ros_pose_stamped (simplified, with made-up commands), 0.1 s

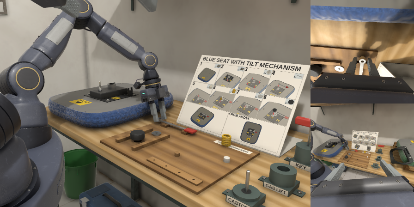R 283 -345 415, 62 67 -41, 75 -66 5, 110. L 528 283 34, 15 -27 -95, 88 48 0, 32. Base. Camera 248 -724 391, 24 93 -28, 97 -25 0
right_pose: {position: {x: 0.2834, y: -0.3452, z: 0.4153}, orientation: {x: -0.760, y: -0.356, z: -0.503, w: 0.205}}
right_gripper: {position: 0.1100}
left_pose: {position: {x: 0.5285, y: 0.2827, z: 0.0343}, orientation: {x: 0.502, y: 0.851, z: -0.079, w: 0.133}}
left_gripper: {position: 0.0323}
base: {forward: 0.0000, left: 0.0000, turn_left: 0.000}

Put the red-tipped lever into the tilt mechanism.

right_pose: {position: {x: 0.2834, y: -0.3451, z: 0.4153}, orientation: {x: -0.760, y: -0.356, z: -0.503, w: 0.205}}
left_pose: {position: {x: 0.5285, y: 0.2826, z: 0.0345}, orientation: {x: 0.502, y: 0.851, z: -0.079, w: 0.133}}
left_gripper: {position: 0.0003}
